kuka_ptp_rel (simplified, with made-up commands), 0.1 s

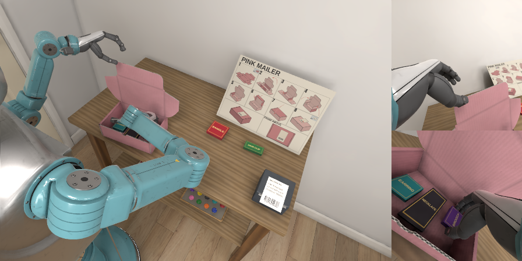R joints 66 24 -87 100 25 -74 76, 500 -46 43, 0 0 -100, 99 12 0, 46, tips 15 15 124, 21 76 125, 4 77 125. L joints 37 12 -8 120 33 -72 34, 563 111 325, 39 -63 -67, -88 -4 -47, 43, tips 15 -18 125, 21 -76 126, 4 -76 125. Torso joints 320. Base. Camera -12 -474 841, 60 25 -76, 47 -88 8

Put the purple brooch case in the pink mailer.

R: PTP_REL {A1 -0.74, A2 -0.32, A3 -0.24, A4 -1.08, A5 -0.79, A6 0.89, A7 0.10}
R: GRIP(31.7)
R: SET_thumb({thumb_x 0.4, thumb_y -3.7, thumb_z 0.2})
R: SET_index({index_x 0.3, index_y 3.2, index_z 0.7})
R: SET_middle({middle_x -0.2, middle_y 1.9, middle_z 0.1})
L: GRIP(43.4)
